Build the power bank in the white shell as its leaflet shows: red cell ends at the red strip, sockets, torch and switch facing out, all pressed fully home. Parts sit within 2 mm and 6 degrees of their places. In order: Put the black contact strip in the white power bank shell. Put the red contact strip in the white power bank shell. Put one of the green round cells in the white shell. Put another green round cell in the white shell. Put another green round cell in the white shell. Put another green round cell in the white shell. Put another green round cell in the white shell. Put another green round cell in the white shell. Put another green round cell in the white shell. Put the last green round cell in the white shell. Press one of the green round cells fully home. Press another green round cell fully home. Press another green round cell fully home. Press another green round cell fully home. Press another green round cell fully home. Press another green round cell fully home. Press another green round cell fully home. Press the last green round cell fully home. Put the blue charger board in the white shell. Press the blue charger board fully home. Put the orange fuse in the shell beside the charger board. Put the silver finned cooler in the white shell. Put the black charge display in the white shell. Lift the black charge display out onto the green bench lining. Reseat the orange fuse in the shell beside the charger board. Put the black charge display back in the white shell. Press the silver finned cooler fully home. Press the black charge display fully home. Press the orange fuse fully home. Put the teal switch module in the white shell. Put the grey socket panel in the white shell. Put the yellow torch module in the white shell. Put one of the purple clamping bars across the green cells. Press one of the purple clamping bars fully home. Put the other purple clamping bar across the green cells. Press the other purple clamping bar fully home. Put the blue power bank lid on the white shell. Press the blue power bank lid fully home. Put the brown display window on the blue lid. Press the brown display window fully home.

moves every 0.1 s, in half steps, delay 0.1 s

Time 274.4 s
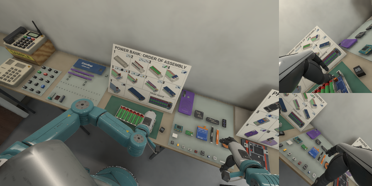C559 R593654270500600500533500594096t515488623i521606624m504606625e587653192 L521674315515592536469539413005t515467624i515439626m507456575e442646312

hold
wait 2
L508494498496522502500t500505500i500496499
L518488495491546505500t500508500i500492499e461478528
L523484492489564508500e447468536
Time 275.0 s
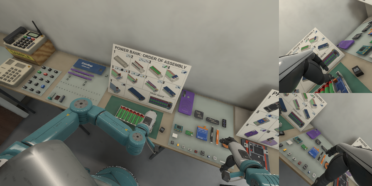C559 R594654269500600500533500594096t515488623i521606624m504606625e587653192 L523672314519593531455536419010t515471625i515436625m507456575e438644314

L528484489487574509500e446464534
L531486490488580511500
L531490490490582515500
L533496489493580516500
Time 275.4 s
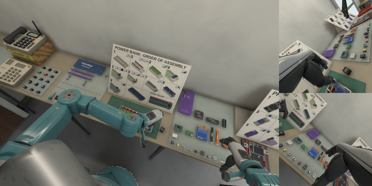C559 R593654270500600500533500594096t515488623i521606624m504606625e587653192 L530670311521597511414524454016t515475624i515431625m507456575e430636320

L534500488493580516500
L534506488495578516500
L534508491499576514500
L534514488501578515500
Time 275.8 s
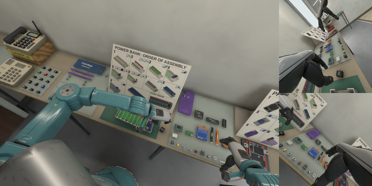C559 R593654270500600500533500594096t515488623i521606624m504606625e587653192 L536672308511599499401511508016t515475624i515431625m507456575e436629320

L535518485505578513500e585494460
L530520484506568511500e585488456
L523514487507554508500e575486454
L512510493505532504500e544492469
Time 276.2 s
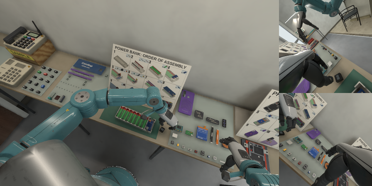C559 R594654269500600500533500594096t515488623i521606624m504606625e587653192 L543675305501600499418501557016t515475624i515431625m507456575e453627311

L504504498501512502500e518494488
hold
hold
hold
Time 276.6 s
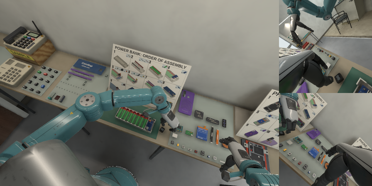C559 R593654269500600500533500594096t515488623i521606624m504606625e587653192 L543676305501600499419501559016t515475624i515431625m507456575e455627309

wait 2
L488514500
L477528499502500499500
L478538501
L487540501
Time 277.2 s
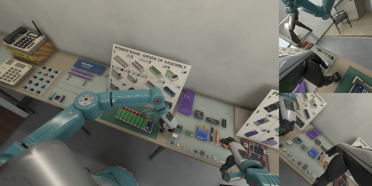C559 R593654270500600500533500594096t515488623i521606624m504606625e587653192 L539681305501600500419501559016t515475624i515431625m507456575e451630312

L496534500
L500526500
L500514500
hold
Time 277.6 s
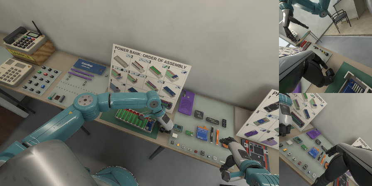C559 R593654270500600500533500594096t515488623i521606624m504606625e587653192 L539686305501600500419501559016t515475624i515431625m507456575e451633311

hold
Lt500497500i500501500
Lt500494500i500503500
hold
Lt500495500i500503500
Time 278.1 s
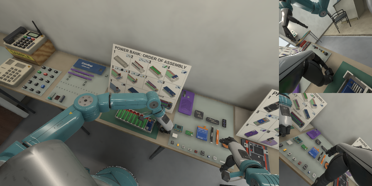C559 R593654270500600500533500594096t515488623i521606624m504606625e587653192 L539686305501600500419501559010t515470624i515433625m507456575e451633311

Lt500496500i500504500
Lt500495500
Lt500497499i500502500m500500499
Lt501494498i501505499m500500497
Li501505498
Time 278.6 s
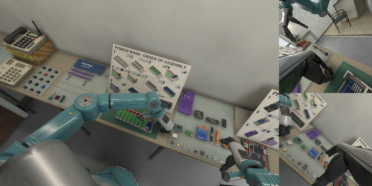C559 R593654270500600500533500594096t515488623i521606624m504606625e587653192 L539686305501600500419501559008t515468625i515434626m507456573e451633311

Lt501493498i501508498m500500497
Lt500493498m500500497
Lm500500497
Lm500500497
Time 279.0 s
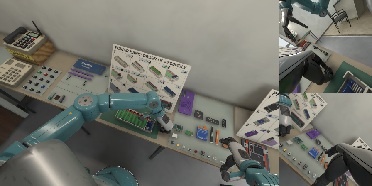C559 R593654270500600500533500594096t515488623i521606624m504606625e587653192 L539686305501600500419501559007t515467624i516435625m507456570e451633311

L500498500
L500480500m500500497
L498462501501498502500
L492456502504496503500
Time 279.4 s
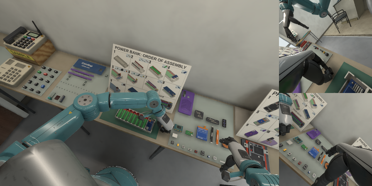C559 R593654270500600500533500594096t515488623i521606624m504606625e587653192 L539682305501600500419500558007t515467624i516435625m507456566e450631312

L481460506508492507500m500499498
L456470515517480518500e471444525
L436482521523470529500
L436496521523470529500
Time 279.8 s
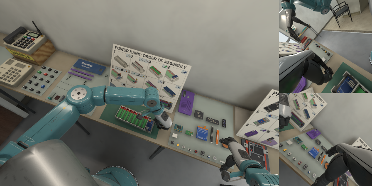C559 R593654270500600500533500594096t515488623i521606624m504606625e587653192 L530676308488599511413484546008t515467624i516435625m507455564e445620316

L450508516517476523500e482484510
L471508509509486513500
L490504503
hold
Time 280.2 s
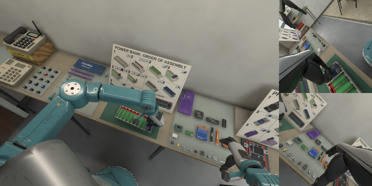C559 R593654270500600500533500594096t515488623i521606624m504606625e587653193 L522677311476596517410472534008t515467624i516435625m507455564e442618318

hold
hold
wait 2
L500508500497500499500
L498516501493500499500
